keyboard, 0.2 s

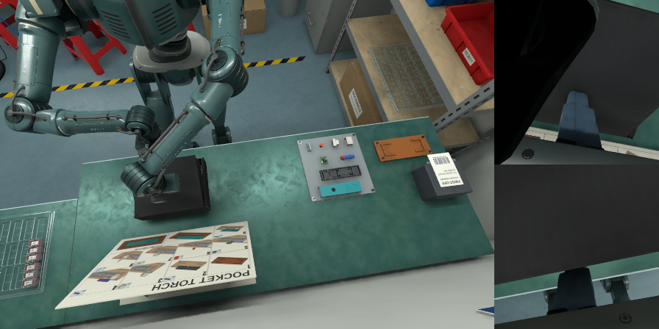R -276 732 299, 1 99 -11, -99 0 -15, 0. L -248 703 183, -3 99 13, 99 1 15, 0. Base. Camera 819, -1 94 35, 100 1 0

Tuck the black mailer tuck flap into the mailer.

L> f9 w1
